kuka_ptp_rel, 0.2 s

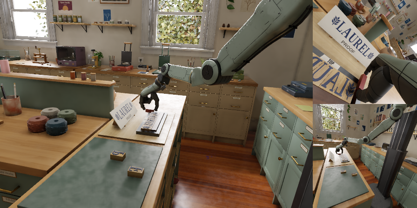R joints 48 38 51 19 -58 -55, 601 -498 914, -7 -20 -98, 100 -6 -5, 35, tips 19 19 149, 19 93 150, 8 53 90, -13 48 80. Torso joints 779. Base. Camera 331 595 1305, 20 -93 -31, -97 -22 4

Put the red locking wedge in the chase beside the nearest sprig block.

PTP_REL {A1 0.04, A2 0.11, A3 -0.52, A4 0.34, A5 0.32, A6 -0.19}
GRIP(29.0)
SET_thumb({thumb_x 0.0, thumb_y 2.4, thumb_z 0.0})
SET_index({index_x 0.1, index_y -3.6, index_z 0.0})
